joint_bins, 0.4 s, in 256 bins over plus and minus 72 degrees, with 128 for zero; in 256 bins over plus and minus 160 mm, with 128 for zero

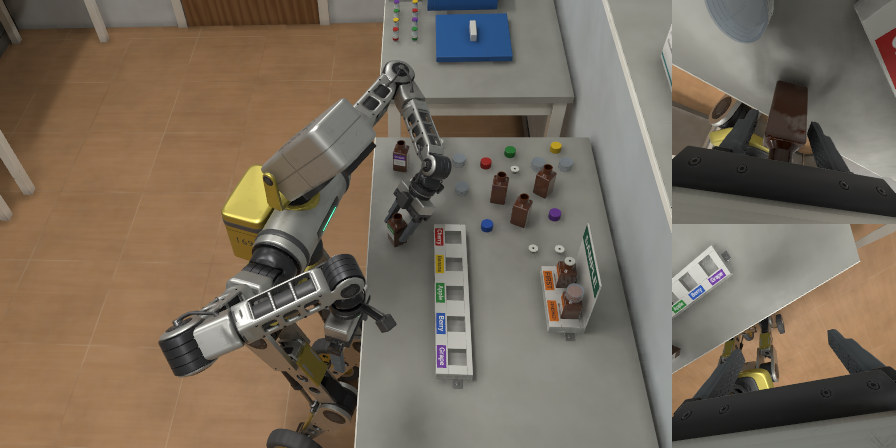R joints 1 122 34 118 -45 101 -138, 281 -290 326, 0 0 -100, 0 -100 0, 110. L joints 98 85 -117 137 -69 72 -86, 199 213 53, -37 -43 -83, 76 -65 0, 66. Torso joints 395. Base. Camera 588 -893 1469, -30 58 -76, 92 37 -8

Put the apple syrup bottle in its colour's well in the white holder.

128 128 128 128 128 128 128 255 128 128 128 128 128 128 128 13 128 128 128 128
